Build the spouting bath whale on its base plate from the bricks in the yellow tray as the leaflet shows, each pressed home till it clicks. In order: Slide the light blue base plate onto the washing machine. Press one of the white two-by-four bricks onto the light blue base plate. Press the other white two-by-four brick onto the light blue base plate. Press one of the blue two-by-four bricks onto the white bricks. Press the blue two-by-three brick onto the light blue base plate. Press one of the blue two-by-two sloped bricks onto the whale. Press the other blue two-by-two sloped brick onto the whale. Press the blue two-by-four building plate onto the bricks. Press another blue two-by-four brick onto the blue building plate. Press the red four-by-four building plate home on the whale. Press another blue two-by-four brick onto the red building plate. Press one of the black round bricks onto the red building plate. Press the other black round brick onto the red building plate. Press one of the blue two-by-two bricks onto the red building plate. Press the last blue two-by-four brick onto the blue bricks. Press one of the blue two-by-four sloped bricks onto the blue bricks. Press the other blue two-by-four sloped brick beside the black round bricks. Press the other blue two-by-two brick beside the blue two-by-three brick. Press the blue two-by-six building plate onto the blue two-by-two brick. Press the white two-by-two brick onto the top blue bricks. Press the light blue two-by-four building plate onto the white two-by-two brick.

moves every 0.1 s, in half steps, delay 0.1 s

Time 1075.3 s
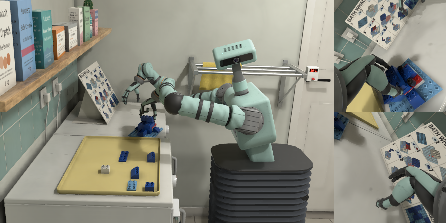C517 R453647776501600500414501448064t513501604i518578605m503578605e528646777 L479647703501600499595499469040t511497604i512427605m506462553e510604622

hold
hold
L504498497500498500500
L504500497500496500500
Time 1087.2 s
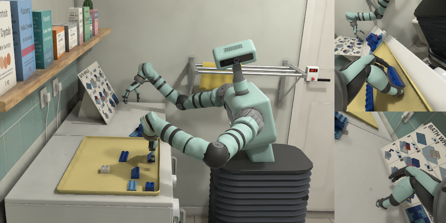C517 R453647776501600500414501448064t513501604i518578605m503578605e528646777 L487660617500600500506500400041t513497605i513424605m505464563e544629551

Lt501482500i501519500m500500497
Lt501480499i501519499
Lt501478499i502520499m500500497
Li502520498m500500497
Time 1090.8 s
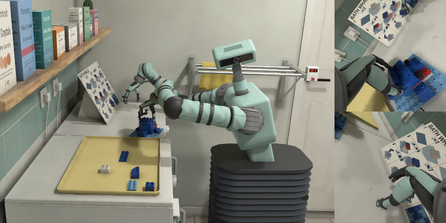C517 R453647776501600500414501448064t513501604i518578605m503578605e528646777 L477647696500600500594500466040t513497604i513427605m505462553e509606613

L506500496
L505500498
L503500499
L498500499
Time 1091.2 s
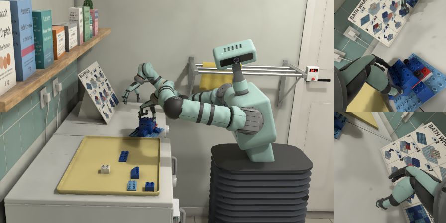C517 R453647776501600500414501448064t513501604i518578605m503578605e528646777 L477648696499600500594501466040t513497604i513426605m505462553e509606613

L496500500
L496500500
L497500501
hold
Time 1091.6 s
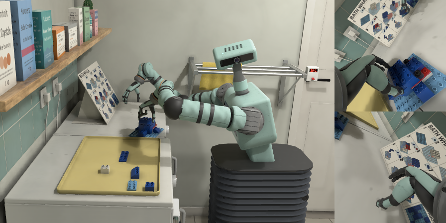C517 R453647776501600500414501448064t513501604i518578605m503578605e528646777 L477648696499600500594501466040t513497604i513427605m505462553e509606614

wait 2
L503498499t500490500i500510500
Lt500501500i500501500
Li500499500
L504494497t500501500i500498500
L504478497t500501500i500498500
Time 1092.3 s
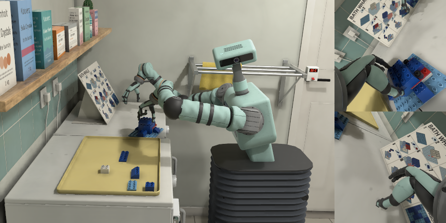C517 R453647776501600500414501448064t513501604i518578605m503578605e528646777 L476648697500600500594500466043t513500604i513425605m505462553e509606614

L501462498t500495500i500504500m500501510
L490472497t500487501i501512500m500501508
L479490496t500480500i501519499m500500504
L474496498t500499500i500501500m500500503
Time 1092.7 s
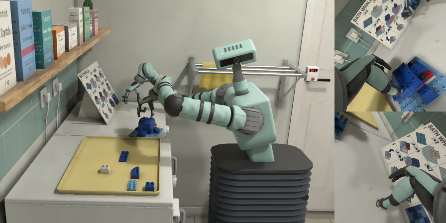C517 R453647776501600500414501448064t513501604i518578605m503578605e528646777 L475643696500600500594500466032t513493605i513432605m505464560e510604614

L476496499t500500499i499500500
L487496498t500500499i499498500m500500503
Lt500497500
L502498496i500503500
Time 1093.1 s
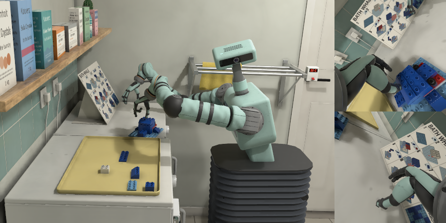C517 R453647776501600500414501448064t513501604i518578605m503578605e528646777 L470643697500600500594500466026t513488604i512435605m505464562e509605615

L502498496t500491499i501510498m500500498
Lt500499500i500499500m499500500
L503504499
L504512497i500495501m500500501
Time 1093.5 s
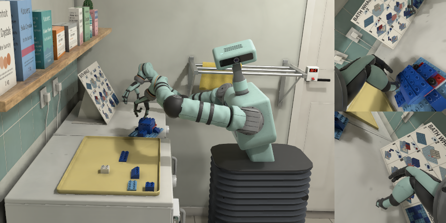C517 R453647776501600500414501448064t513501604i518578605m503578605e528646777 L470643696500600500594500466019t513483604i513439605m505464562e509605615

L504518497
L503522499
L503526499
L501528498
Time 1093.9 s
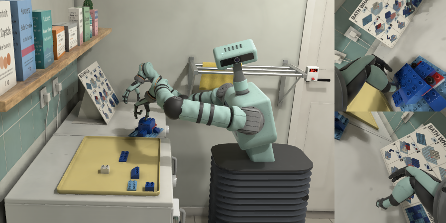C517 R453647776500600500414500448064t513501604i518578605m503578605e528646777 L471646696500600500594500466022t512485604i513436605m505464562e509607615

L498526499t501502501
L498526499
hold
Lt502503502
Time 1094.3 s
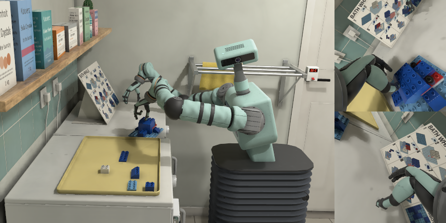C517 R454647776501600500414500448064t513501604i518578605m503578605e528646776 L471646696501600500594499466022t512484603i513436605m505464562e509607615

L499522497
L499508497
L501492498t502507502i500496500
L503474495500494504500t502514501i500491500
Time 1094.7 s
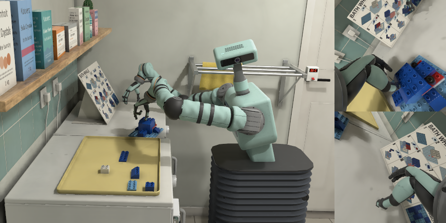C517 R453648776501600500414501448064t513501604i518578605m503578605e528647776 L470646696501600500594499466023t513485605i513436605m505464562e509607615

L505456485501484503500t501519499i500486500
L507456452501464503500t499512499i500487500
L507466416501448503500t499505499i500492500
L505478393500444500500t499500500
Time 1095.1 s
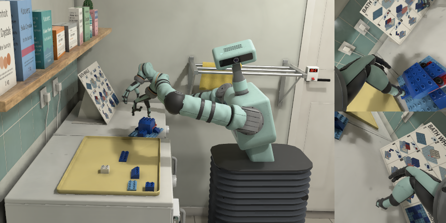C517 R453647776501600500414500448064t513501604i518578605m503578605e528646777 L471639689500600500599500486047t514502605i513422605m505464562e510601613

L504486381500444500500
L502490377498446499500
L504492377499448497500
L506494378499448497500
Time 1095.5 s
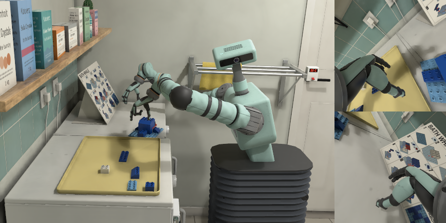C517 R453647776501600500414501448064t513501604i518578605m503578605e528646777 L471636667499600501598501522047t513502605i513420605m505464562e515591599

L506498378498450499500
L504502377498450499500
L504504377499450497500e530496446
L504504377499450497500e528502449
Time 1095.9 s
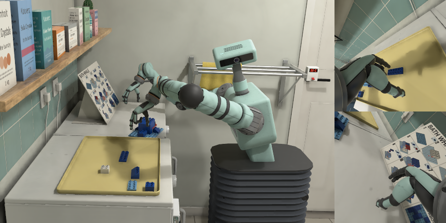C517 R453647776501600500414500448064t513501604i518578605m503578605e528646777 L472636640499600501582500557047t513501605i513420605m505464562e523585584

L504508378496450498500
L505510379496450498500
L506514378498450499500
L504518378500448500500
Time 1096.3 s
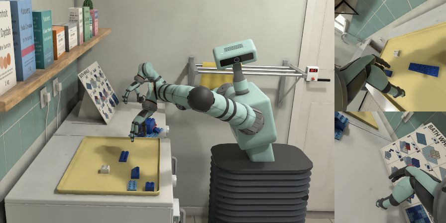C517 R453647776501600500414501448064t513501604i518578605m503578605e528646777 L473639610499600501551500586047t513501605i513420605m505464562e531585573

L504526381498446499500
L505536388498444499500
L505544402500444500500
L503548437498456499500e489506508
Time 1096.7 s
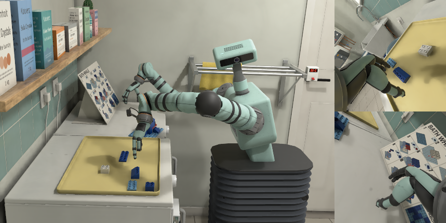C517 R453647776501600500414501448064t513501604i518578605m503578605e528646777 L473646585499600501512499599047t513501605i513420605m505464562e536587565

L502546470498472499500e481492524
L501524489e486492520
L504504497500496500500
hold
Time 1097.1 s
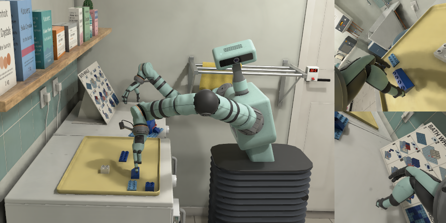C517 R453647776501600500414501448064t513501604i518578605m503578605e528646777 L473654579500600500494500600047t513501605i513420605m505464562e535586567

hold
L499508502
L498520504497502501500
L498524504
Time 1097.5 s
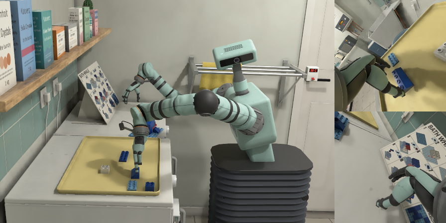C517 R453647776501600500414501448064t513501604i518578605m503578605e528646777 L473656579500600500494500600047t513501605i513420605m505464562e534587568

L500520500
L503510499
L503504499t500498500i500503500
L503500499t500493500i500508500
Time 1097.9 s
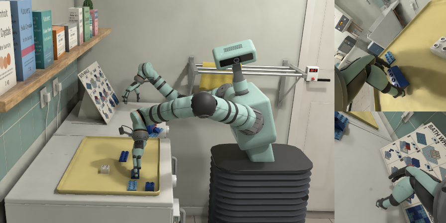C517 R453647776501600500414501448064t513501604i518578605m503578605e528646777 L473660579500600499495501600047t513501605i513420605m505464562e533589568

Lt500499500i500501500
Lt500493500i500507500m500500499
Lt500486500i501514500m500500497
Lt500480499i501520499
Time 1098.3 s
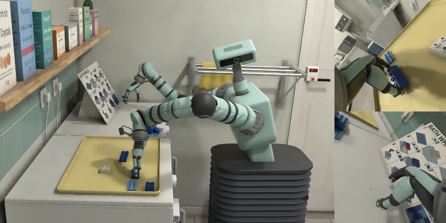C517 R453647776501600500414501448064t513501604i518578605m503578605e528646777 L473660579500600499495501600041t513498605i513425605m505464562e533589568

Lm500500497
Lt501480499i501520499m500500497
hold
Lm500500497
L503492499
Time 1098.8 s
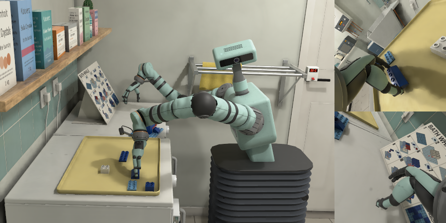C517 R453647776501600500414501448064t513501604i518578605m503578605e528646777 L473660579500600499495501600039t513496605i513426606m505463557e533589568

L503472499
L502448505500504500500m500500498
L504430531500522500500
L508422560500542500500
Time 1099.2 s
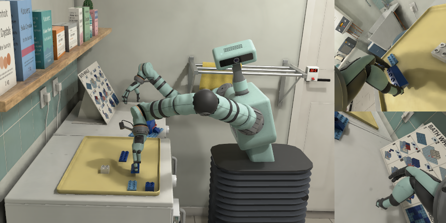C517 R453647776501600500414501448064t513501604i518578605m503578605e528646777 L473652581500600500498500600039t513496605i513426606m505463555e534586568

L507434587500550500500m500499499
L508452607500552500500
L508466616501550498500
L509474619501548498500
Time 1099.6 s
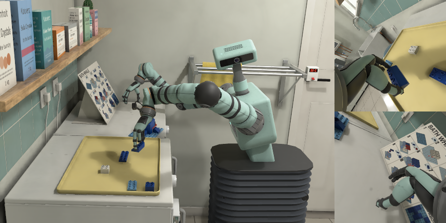C517 R453647776501600500414501448064t513501604i518578605m503578605e528646777 L474640601499600499536501593040t513496605i513426606m505463553e536580571

L510478622501546498500
L510482622503546499500
L510486622502546501500
L510488622502544501500
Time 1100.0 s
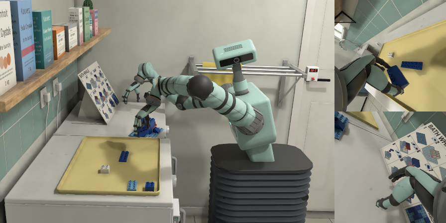C517 R453647776501600500414501448064t513501604i518578605m503578605e528646777 L476636628500600499566501575040t513496605i513426606m505462553e530576581

L510490622503544499500
L510494622503544499500
L510496622503544499500e465522565
L510496622502546501500e465530565
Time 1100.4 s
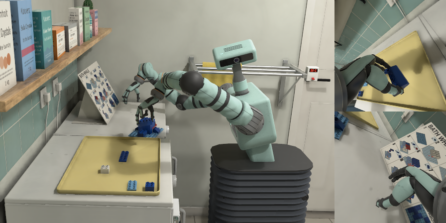C517 R453647776501600500414501448064t513501604i518578605m503578605e528646777 L477634655500600499587501548040t513496605i513426606m505462553e524576596

L510500622502546501500
L510502622503546499500
L511504620503548499500
L509506619504550502500
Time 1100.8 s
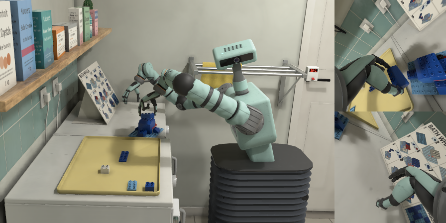C517 R453647776501600500414501448064t513501604i518578605m503578605e528646777 L479634683500600498599500515040t513496605i513426606m505462553e518581611

L509514615504554500500
L510520604503554499500
L507526571504544502500
L503528538504530502500
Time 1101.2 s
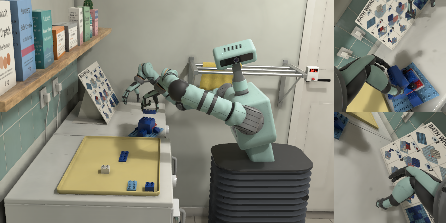C517 R453647776501600500414501448064t513501604i518578605m503578605e528646777 L481638707500600498597499476040t513496605i513426606m505462553e514591626

L503518513504516500500
L502506501
hold
L501498498500500500500
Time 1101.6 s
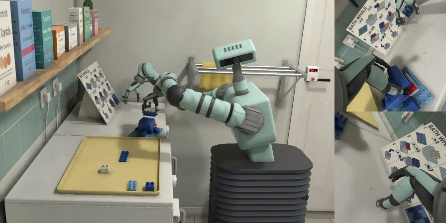C517 R453647776501600500414501448064t513501604i518578605m503578605e528646777 L481642710500600500594500466040t513496605i513426606m505462553e512597627

hold
hold
L506496496
L507500495502498501500
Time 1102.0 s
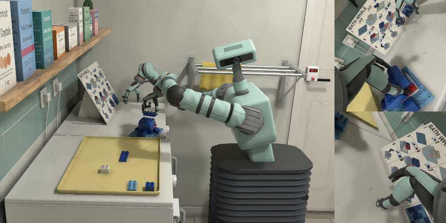C517 R453647776501600500414501448064t513501604i518578605m503578605e528646777 L481642710500600500594500466040t513496605i513426606m505462553e512597627

L506514496
L504528497
L500520496
L500506491
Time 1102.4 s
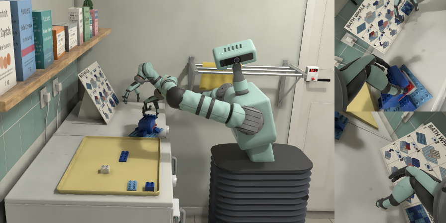C517 R453647776501600500414501448064t513501604i518578605m503578605e528646777 L481646710500600500594500467040t513496605i513426606m505462553e512598627

L500502491
L503502495
L506500496
L506500496
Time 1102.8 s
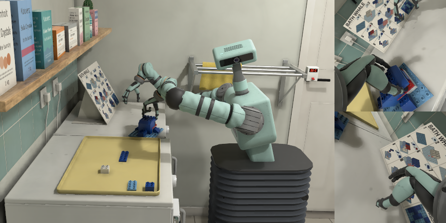C517 R453647776501600500414501448064t513501604i518578605m503578605e528646777 L481647709500600500594501467040t513496605i513426606m505462553e511599626

L502498496
L498498499
L496498500
L496498500
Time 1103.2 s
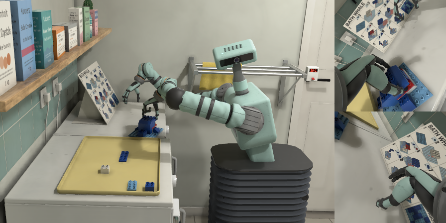C517 R453647776501600500414501448064t513501604i518578605m503578605e528646777 L481648709500600500594501467040t513496605i513426606m505462553e511600625

L498498499
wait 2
Lt501490500i501510500
Lt500501500i500501500
Li500499500
Lt500501500i500498500
Lt500501500
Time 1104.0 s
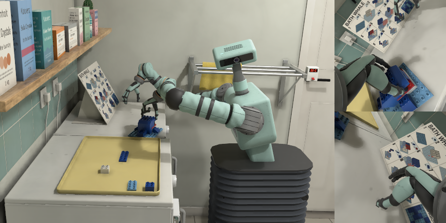C517 R453647776501600500414501448064t513501604i518578605m503578605e528646777 L480648709500600500594500467044t513499605i512424606m505462553e511600626

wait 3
L504486497i500498500m500501503
L504468497m500500505
L496464503t499495500i500505500m500501509
L487480509t499490500i500511500
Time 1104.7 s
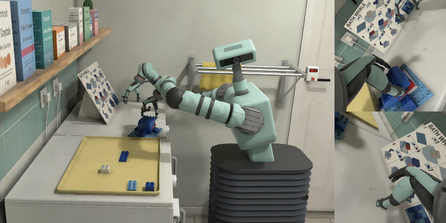C517 R453647776501600500414501448064t513501604i518578605m503578605e528646777 L480645709500600500594500467044t513500605i512422606m505463556e512598626

L482494513t499489500m500500504
L479498514500500500500t500490500i500509500
L484498510t500498500i500505500
Lt500499500
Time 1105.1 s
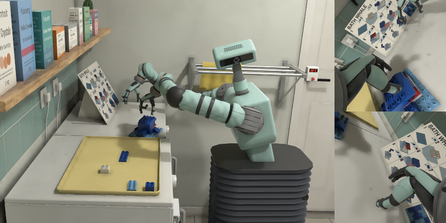C517 R453647776501600500414501448064t513501604i518578605m503578605e528646777 L477643711500600500594500467030t512490605i512432606m505464562e512599630

Lt500498500
Li500504499
Lt501490499i501511498m500500498
L501500498t500499500i500499500m499500500
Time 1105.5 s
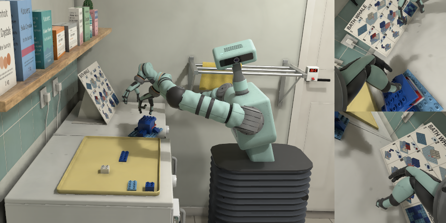C517 R453647776501600500414501448064t513501604i518578605m503578605e528646777 L475643712500600500594500467024t513487605i513437605m505463562e512599630

L503508499m500500501
L504516497m500500501
L504518497
L504518497
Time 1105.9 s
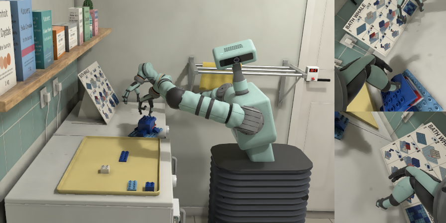C517 R453647776501600500414501448064t513501604i518578605m503578605e528646777 L475645712500600500594500467023t513485605i513436605m505463562e512600630

L501522498t500501500
L499522497
L499520497
Lt501503501
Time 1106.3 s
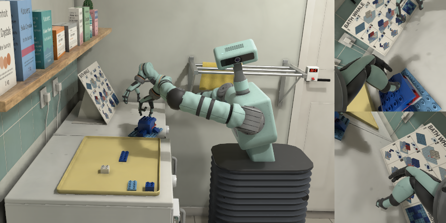C517 R454647776501600500414500448064t513501604i518578605m503578605e528646776 L476646712501600500594500467021t512483604i513436605m505463562e512601630

Lt501504501
hold
L499512497
L499500497t502504502
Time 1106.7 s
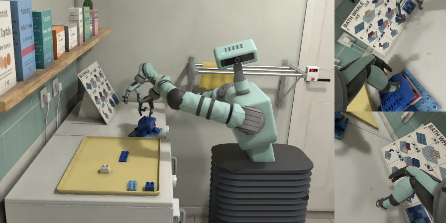C517 R453647776501600500414501448064t513501604i518578605m503578605e528646776 L475646712501600500594499467022t512484604i513436605m505463562e512602631

L501482494501494503500
L505462485501486503500
L509452455501476503500t500499500
L511460412501460503500t499498499
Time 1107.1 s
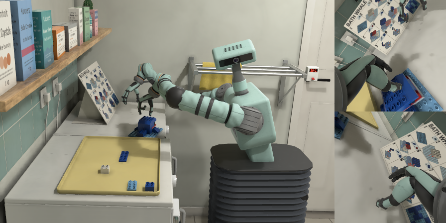C517 R452648776501600500414501448064t513501604i518578605m503578605e528646777 L475643711501600500596499472026t514488605i513436605m505463562e512598630

L512474380499452502500
L511484369498454499500
L509488368499456497500
L509490368499458497500
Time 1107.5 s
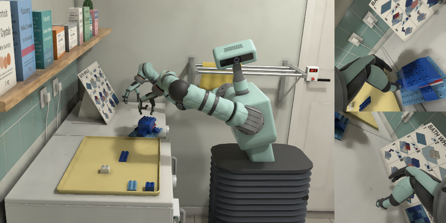C517 R453647776501600500414501448064t513501604i518578605m503578605e528646777 L477637688499600501600501503024t513486605i513436605m505463562e514588614

L512492367496460498500
L513494368496462498500
L511498369498462499500
L511498369498462499500
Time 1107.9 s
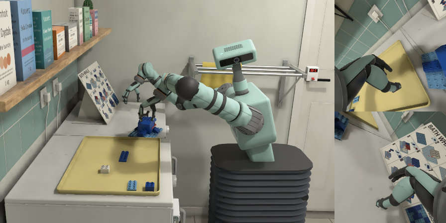C517 R453647776501600500414501448064t513501604i518578605m503578605e528646777 L479636659499600501594500533024t513486605i513436605m505463562e521581594

L512500367499462497500
L512500367499462497500
L512502367496462498500
L511504369496462498500
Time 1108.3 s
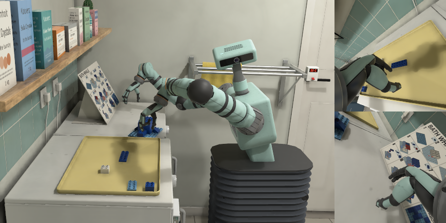C517 R453647776501600500414501448064t513501604i518578605m503578605e528646777 L481636631499600501581500558024t513486605i513436605m505463562e532579576

L511506369498462499500
L511508369498462499500
L513510370498460499500
L513510370498460499500
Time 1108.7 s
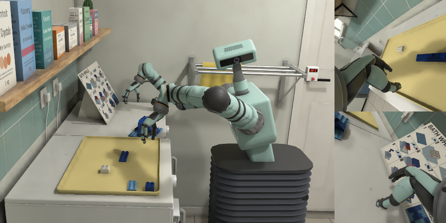C517 R453647776501600500414501448064t513501604i518578605m503578605e528646777 L483638602499600501562500579024t513486605i513436605m505463562e544583561

L511514369498460499500
L513520370498458499500
L511526373498456499500
L511534378498454499500
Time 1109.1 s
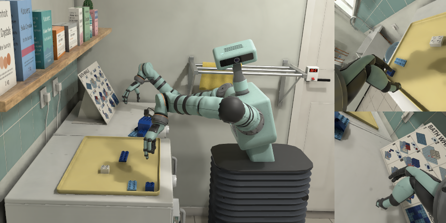C517 R453647776501600500414501448064t513501604i518578605m503578605e528646777 L486642573500600501535499594024t513486605i513436605m505463562e555589552

L510542402497458501500
L508548441497466501500
L505538473497480501500
L503516490498492499500
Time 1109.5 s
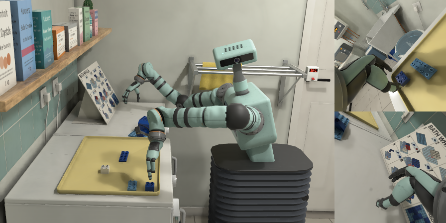C517 R453647776501600500414501448064t513501604i518578605m503578605e528646777 L487651553500600501505499600024t513486605i513436605m505463562e558593549

L503500499500498500500
hold
hold
hold
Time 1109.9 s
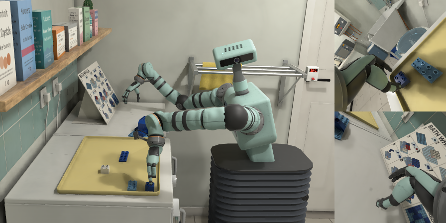C517 R453647776501600500414501448064t513501604i518578605m503578605e528646777 L488654552500600500502500600024t513486605i513436605m505463562e557593549

hold
L501498503
hold
hold
hold
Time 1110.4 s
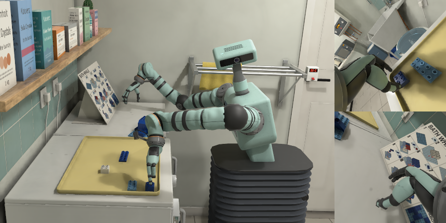C517 R453647776501600500414501448064t513501604i518578605m503578605e528646777 L487654552500600500502500600024t513486605i513436605m505463562e557593549

L501500503
L497504505
L498508504
L502514501
L503518499
